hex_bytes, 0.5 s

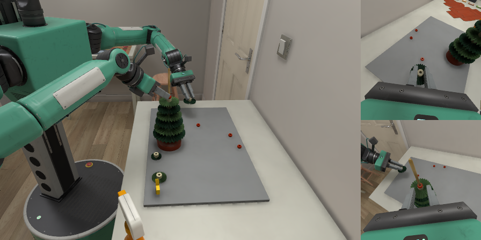R -52 347 697, 61 65 46, 60 0 -80, 31. L 54 477 930, 39 64 -66, -87 0 -50, 17. Base. Camera 591, 1 55 84, 100 -2 0

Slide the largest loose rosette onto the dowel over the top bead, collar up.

3D4AC47B892F67E6CAC31CD7A53657748808880D92800800800
